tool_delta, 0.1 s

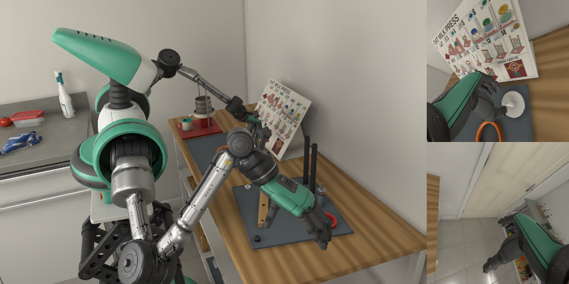R 126 490 558, -1 100 0, 92 0 -40, 96, tips 15 -12 123, 21 106 124, 4 106 125, -13 107 122, -28 104 102. L 129 718 1450, 0 100 0, -70 0 -71, 40, tips 15 -19 124, 21 -74 125, 4 -74 125, -12 -75 122, -28 -77 109. Base. Camera 816, -4 44 90, 100 8 0

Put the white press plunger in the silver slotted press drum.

R500500500 L500499504500500500500t500501500i500500500m500500500r500500500l500500500 B500500500
